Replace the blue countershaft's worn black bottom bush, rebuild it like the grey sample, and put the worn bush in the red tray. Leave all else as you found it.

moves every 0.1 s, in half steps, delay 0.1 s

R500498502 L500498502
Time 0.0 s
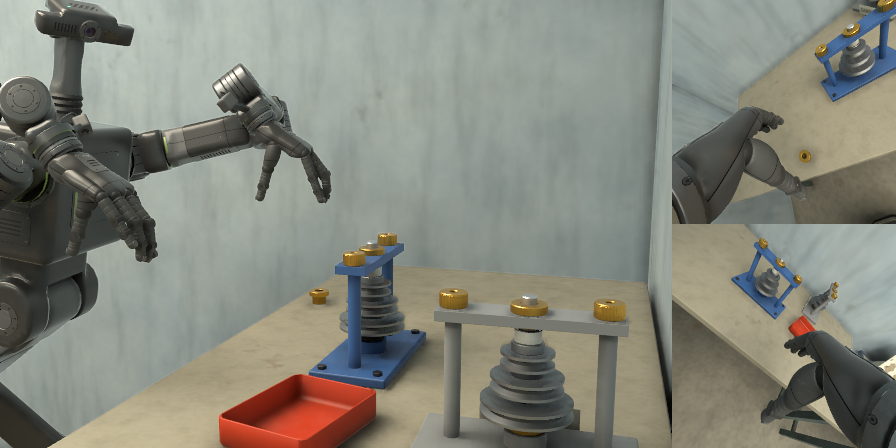C509 R423549502500600500597500477096t515488623i521606624m504606625r487607622l472604602e322492494 L480540587500600500403500523096t515512623i521394624m504394625r487393622l472396602e464510670

hold
Li501500500r500511501l500502501
Li502500500m501500500r500542494l502524507
Li502500500m502500500r502563467l506554496
Lr503550448l507560468
Ll505537455
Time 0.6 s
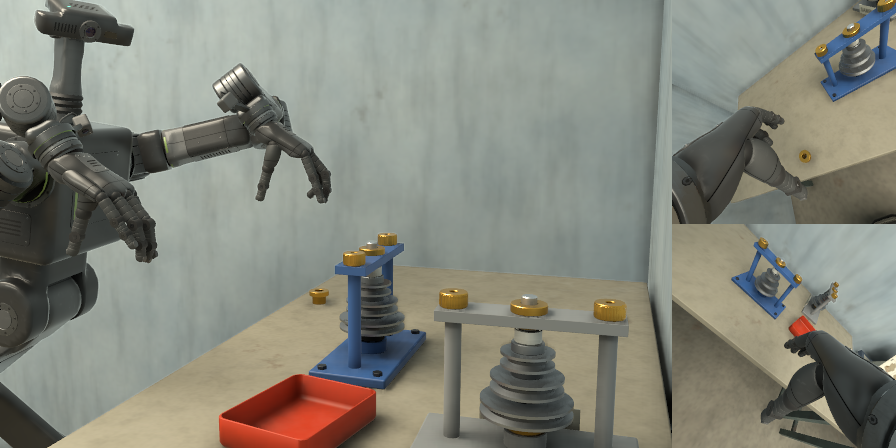C509 R423549502500600500597500477096t515488623i521606624m504606625r487607622l472604602e322492494 L480540587500600500403500523096t515512623i523395624m505394625r488439613l474425609e464510670

Ll501510465
Ll500500486
Lr500499495l500499494
hold
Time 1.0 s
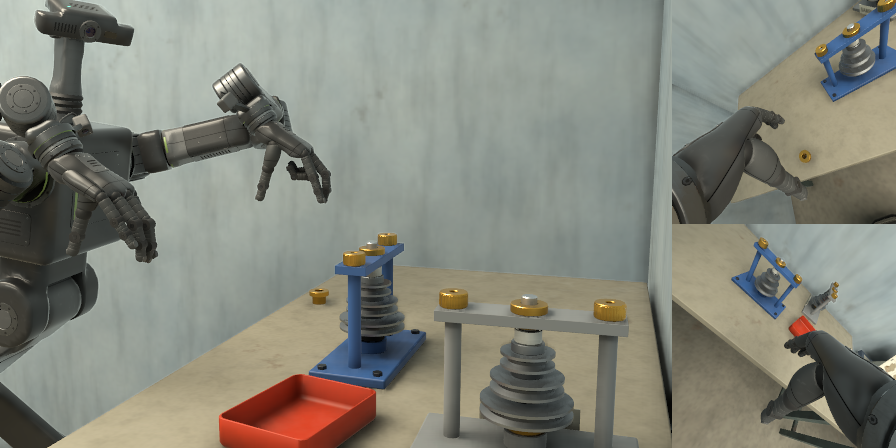C509 R423549502500600500597500477096t515488623i521606624m504606625r487607622l472604602e322492494 L480540587500600500403500523096t515512623i523394624m506394625r490461570l478462562e464510670

Ri501500500r500489501l500498501
Ri502500500m501500500r500458494l502476507
Ri502500500m502500500r502437467l506446496
Rm502500500r503450448l507440468
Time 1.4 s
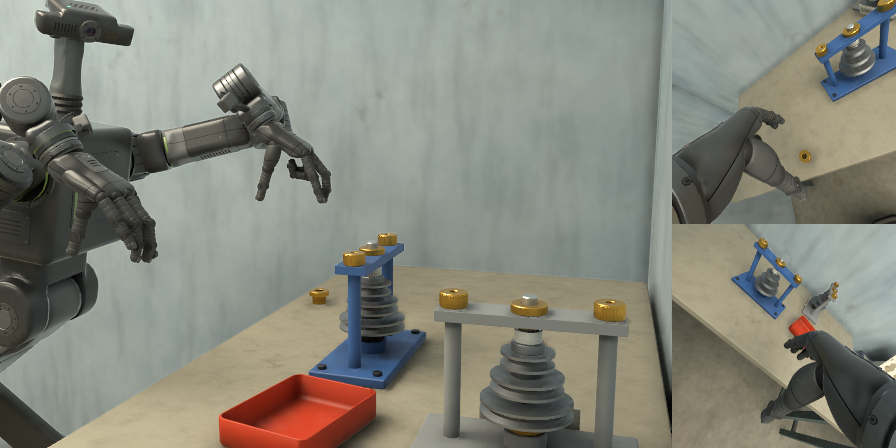C509 R423549502500600500597500477096t515488623i522605624m504606625r487589622l472597606e322492494 L480540587500600500403500523096t515512623i523394624m506394625r490460566l479461560e464510670

Rl505463455
Rr501497480l501490465
Rl500500486
Rr500501495l500501494
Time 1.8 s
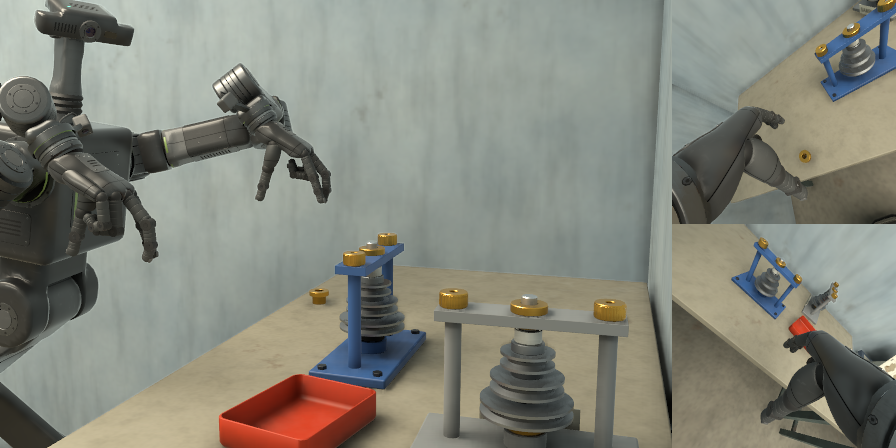C509 R423549502500600500597500477096t515488623i523606624m506606625r490539571l479538566e322492494 L480540587500600500403500523096t515512623i523394624m506394625r490460566l479461560e464510670

R497490503 L497492503e500504498
R497478503r500500498e495496493 L497476503e500508492
R497460503498500498500r500500499e495488487 L495458503498500498500e497504487
R497446503e496480483 L495446503e491494486
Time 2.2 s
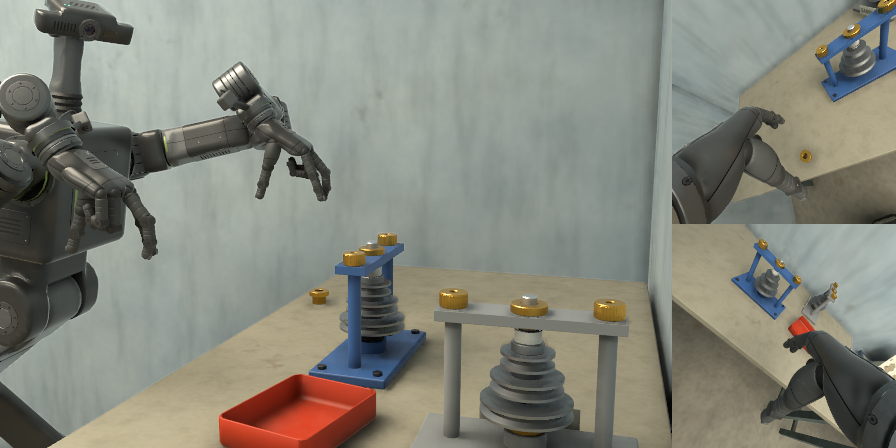C509 R422547502500600500597500477096t515488623i523606624m506606625r490540566l478539560e321491494 L480539587500600500403500523096t515512623i523394624m506394625r490460566l479461560e464511669

R496438501e500472484 L495440503e489484483
R498442502e502472484 L498444502e487480485
R502448502e503470486 L500450502e489478487
R502460502e505472489 L502460502e490478492
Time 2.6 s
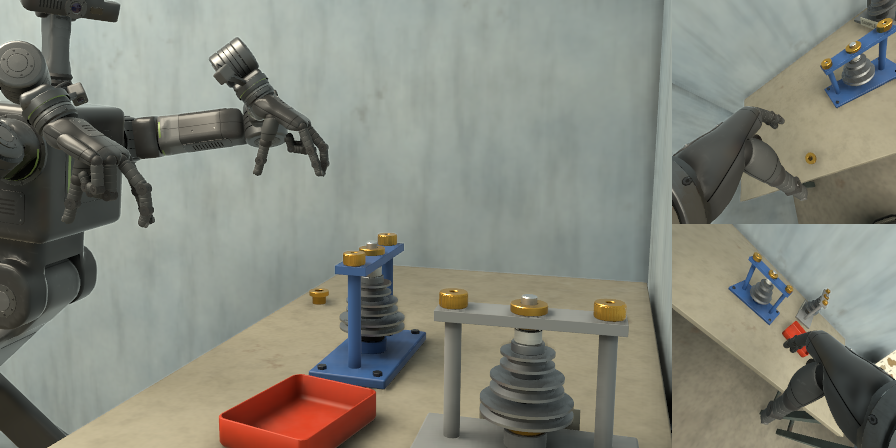C509 R422534502501600500597499477096t515488623i523606624m506606625r490540566l479539560e321485490 L479526587501600500403501523096t515512623i523394624m506394625r490460566l479461560e461507666

R502460502e505474489 L503462503e490480492
R502458502e505474489 L502460502e489482487
R502456502e505474487 L500458502e489484485
R502464502500500502500e507474487 L500466502500500502500e489490485
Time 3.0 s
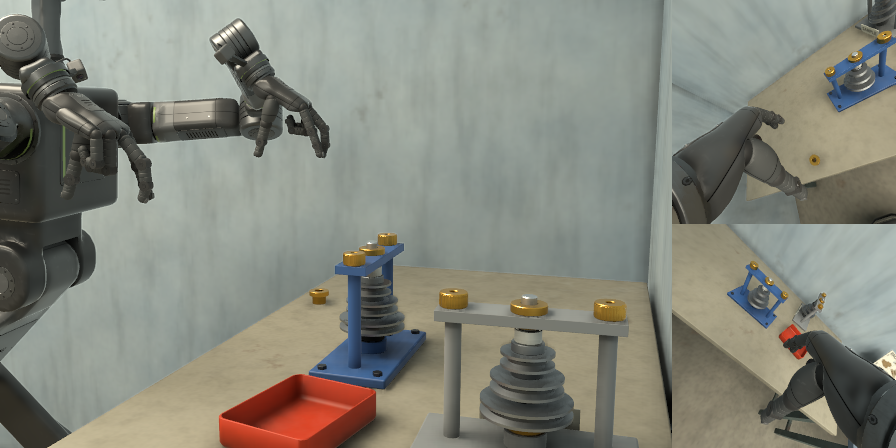C509 R422527502501600500597499477096t515488623i523606624m506606625r490540566l479539560e322481488 L480519587501600500403501523096t515512623i523394624m506394625r490460566l479461560e459504665

R502480502e506482491 L502482502e491504484
Re503494495 Le495514487
L502500502
hold
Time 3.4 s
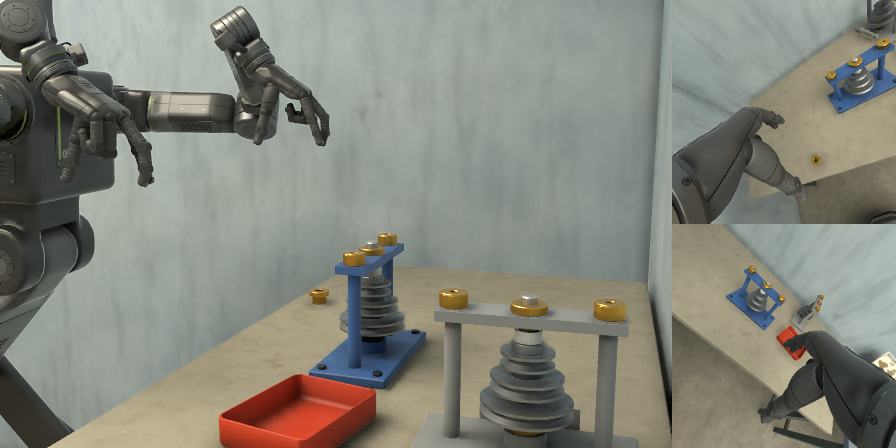C509 R422523502500600500597500477096t515488623i523606624m506606625r490540566l479539560e323477486 L480515587500600500403500523096t515512623i523394624m506394625r490460566l479461560e458504663

L500496502
hold
hold
B505497499
B513491496
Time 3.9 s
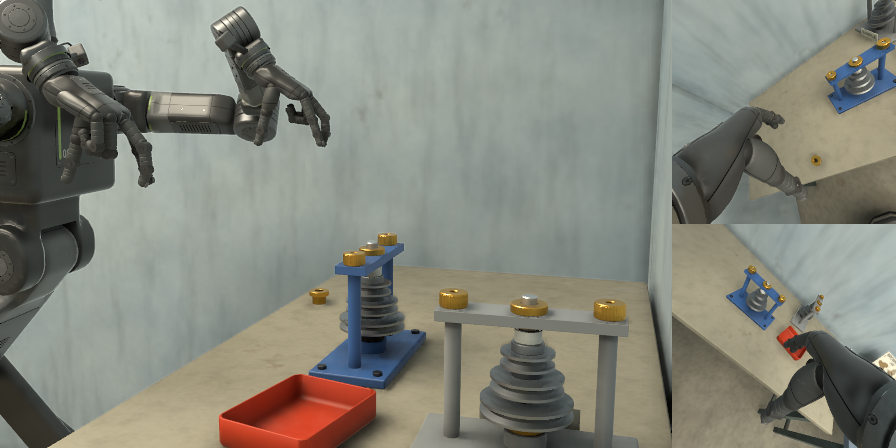C509 R422523502500600500597500477096t515488623i523606624m506606625r490540566l479539560e323478486 L480515587500600500403500523096t515512623i523394624m506394625r490460566l479461560e458505663

B523483493
L508502493502500500500 B532477491
B540471490
B546467488
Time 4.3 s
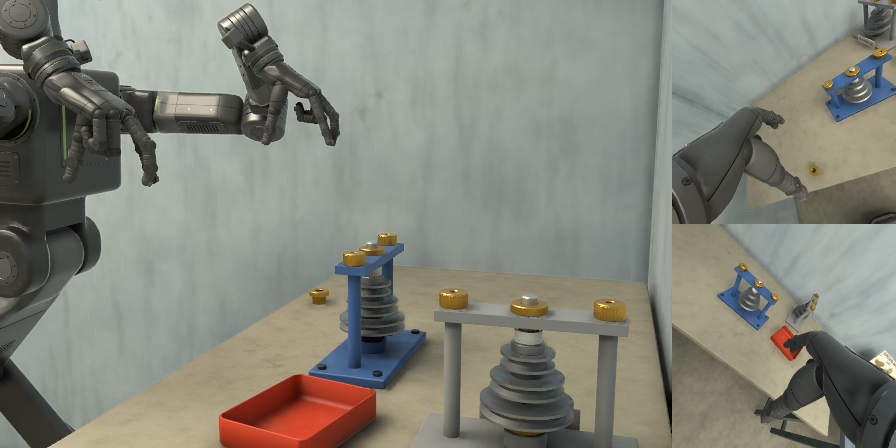C509 R428523491500600500597500474096t515488623i523606624m506606625r490540566l479539560e331478475 L488514575500600500403500525096t515512623i523394624m506394625r490460566l479461560e470504647

B550464486
B552462485
B553461485
L499498504 B553462486
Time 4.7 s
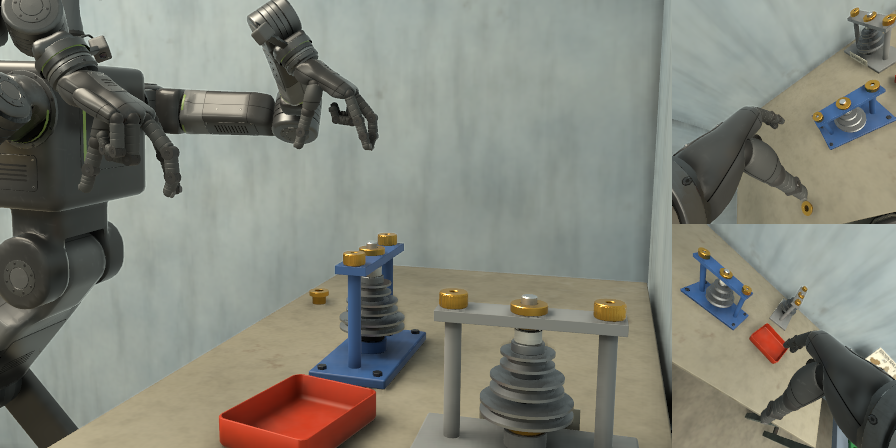C509 R439523470500600500596500471096t515488623i523606624m506606625r490540566l479539560e339478460 L502515551500600500404500529096t515512623i523394624m506394625r490460566l479461560e484504628

B549465486
B546467487
B541470489
B534476491
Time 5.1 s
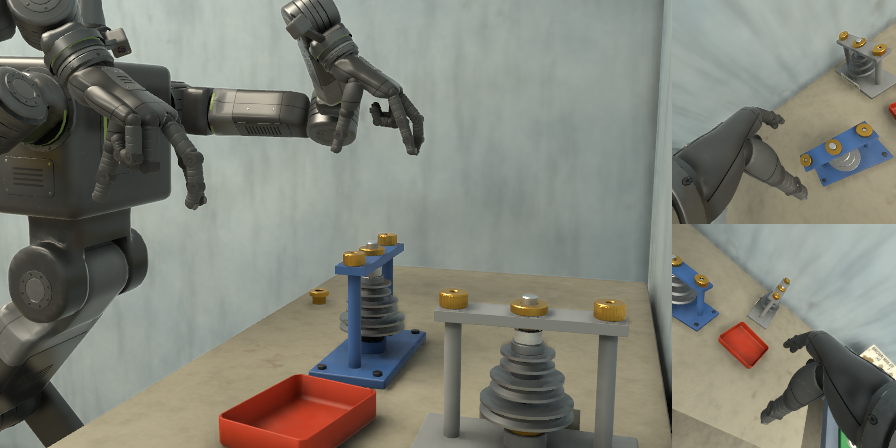C509 R451523446500600500594500467096t515488623i523606624m506606625r490540566l479539560e350478441 L517515525500600500406500533096t515512623i523394624m506394625r490460566l479461560e502504602

B525482493
B515489496
hold
hold
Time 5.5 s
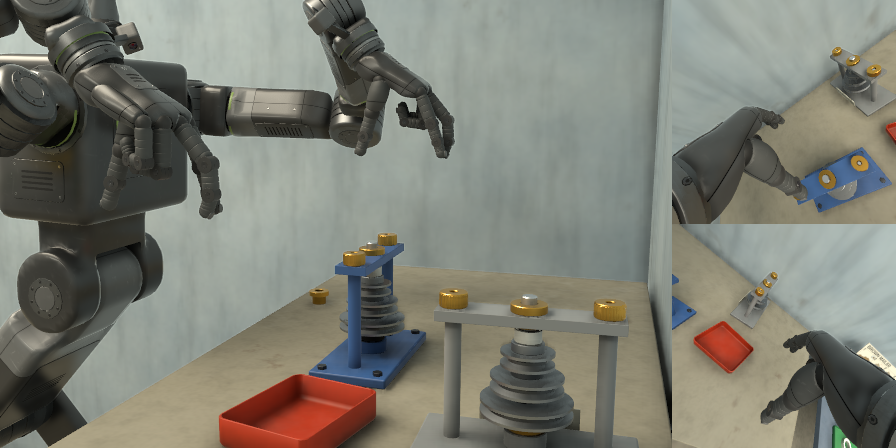C509 R457523433500600500594500465096t515488623i523606624m506606625r490540566l479539560e355477430 L524515510500600500406500535096t515512623i523394624m506394625r490460566l479461560e511504589

hold
hold
hold
hold
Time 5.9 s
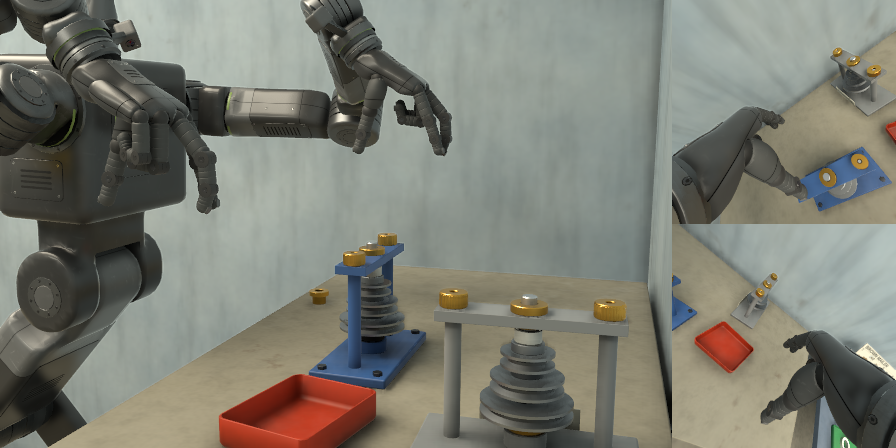C509 R456523434500600499594500465096t515488623i523606624m506606625r490540566l479539560e355477430 L523514512500600500406500535096t515512623i523394624m506394625r490460566l479461560e510504589

hold
hold
hold
hold
